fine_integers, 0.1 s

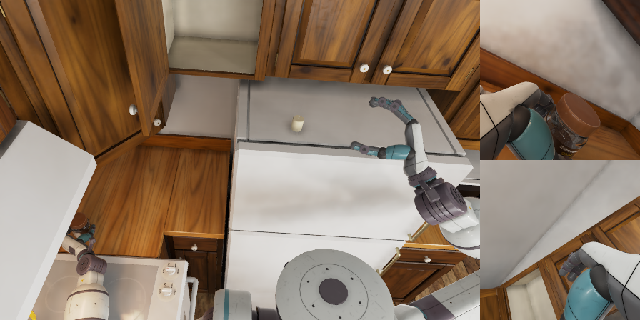R 427 -122 871, 50 86 -6, 67 -34 66, 100, tips 22 -2 153, 30 119 154, 6 118 154. L 524 857 95, 92 7 -40, 6 -100 -3, 67, tips 21 -16 153, 29 -102 154, 5 -105 154. Camera -206 219 1387, 68 -3 -73, 3 -100 7
42710,-12241,87109,-13586,-16533,-19870,9993,2153,-189,15300,2971,11858,15415,587,11831,15443,52402,85662,9536,-25802,-566,-16941,6699,2078,-1640,15332,2947,-10227,15437,526,-10531,15408

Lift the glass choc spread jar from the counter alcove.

42749,-12365,87032,-13599,-16521,-19866,10071,2163,-213,15297,2974,11928,15464,588,11818,15441,54768,81414,13513,-25222,545,-17060,5220,2466,-5355,14514,2985,-7764,15067,589,-8945,15141
